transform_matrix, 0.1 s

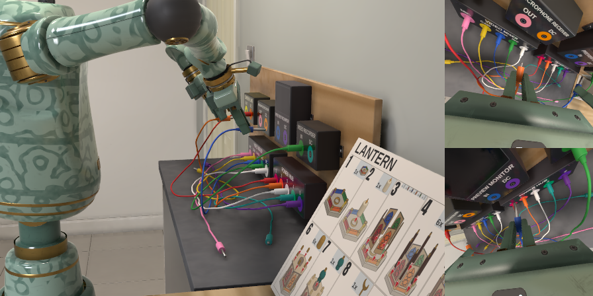R 494 -101 214, 47 22 -85, -17 -93 -33, 13. L 471 105 207, 46 -24 -86, 14 -93 33, 13. Base. Camera 230 -1344 442, 16 96 -21, 99 -17 0
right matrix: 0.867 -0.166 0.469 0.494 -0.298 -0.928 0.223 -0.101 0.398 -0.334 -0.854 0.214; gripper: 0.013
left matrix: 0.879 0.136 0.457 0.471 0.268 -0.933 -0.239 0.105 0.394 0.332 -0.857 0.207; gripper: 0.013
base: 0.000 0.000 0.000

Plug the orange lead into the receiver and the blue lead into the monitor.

right matrix: 0.898 -0.036 0.438 0.504 -0.192 -0.929 0.317 -0.062 0.396 -0.369 -0.841 0.203; gripper: 0.000
left matrix: 0.899 0.041 0.436 0.499 0.194 -0.929 -0.314 0.075 0.392 0.367 -0.844 0.201; gripper: 0.001
